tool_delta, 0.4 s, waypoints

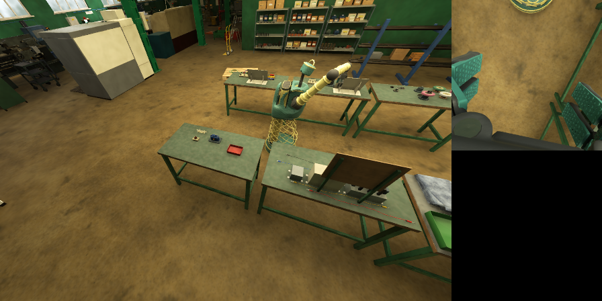R 1462 996 2063, 0 100 0, 37 0 93, 112. Base. Camera 2300, -5 73 68, 100 6 0

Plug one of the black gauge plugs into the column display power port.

R500500500 B617498482
